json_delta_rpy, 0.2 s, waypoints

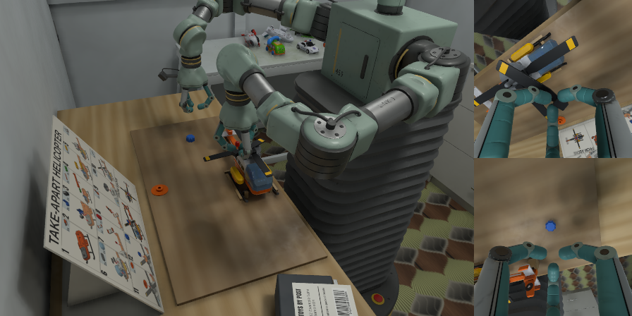R 470 -279 125, 0 0 -100, -75 -66 0, 22, tips 0 -19 133, 16 9 132, -16 10 132. L 439 42 159, -5 -2 -100, 4 100 -3, 14, tips 0 17 133, 10 -6 130, -14 -9 133. Base. Camera 734 745 686, -31 -75 -58, -93 37 2

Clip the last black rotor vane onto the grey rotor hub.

{"right": {"position": {"x": 0.0, "y": -0.3, "z": 0.0}, "thumb": {"thumb_x": 0.0, "thumb_y": -0.6, "thumb_z": -0.3}, "index": {"index_x": 0.3, "index_y": 0.1, "index_z": 0.2}, "middle": {"middle_x": 0.3, "middle_y": 0.0, "middle_z": 0.2}}, "left": {"position": {"x": -56.7, "y": -37.3, "z": 12.4}, "rotation": {"roll": 0.0, "pitch": 0.3, "yaw": -15.7}, "grip": 0.00, "thumb": {"thumb_x": 0.0, "thumb_y": -2.1, "thumb_z": -1.7}, "index": {"index_x": -0.1, "index_y": 0.1, "index_z": 0.1}, "middle": {"middle_x": 3.2, "middle_y": 4.1, "middle_z": -2.6}}, "base": {"forward": 0.1, "left": 0.1, "turn_left": 0.0}}
